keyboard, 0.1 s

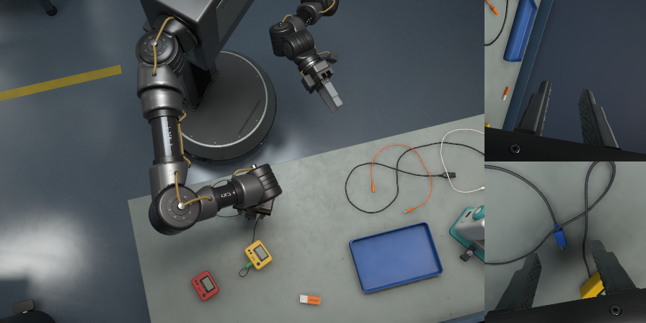R 23 1388 148, -5 98 -21, 98 0 -20, 56. L 260 1229 436, 49 5 -87, 11 -99 1, 32. Camera 1436, 0 98 22, 100 0 0

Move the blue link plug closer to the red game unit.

R> a2 f4 s4 q1 x32
